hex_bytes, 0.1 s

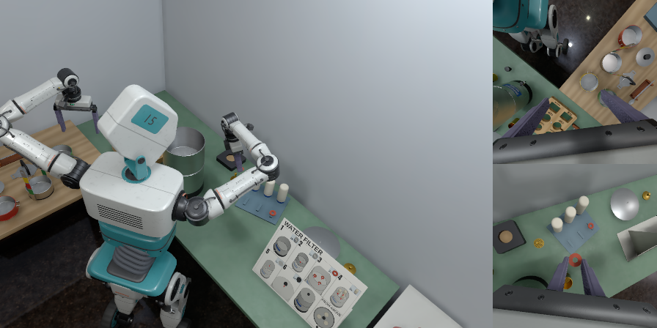R 115 1322 1254, 24 97 -10, 23 -15 -96, 31. L -578 1180 1268, 0 100 0, -100 0 -5, 128. Base. Camera 1586, 8 72 69, 99 -11 0

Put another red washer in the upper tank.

74D7806F482B7D9612C98800800800800800800000800800800
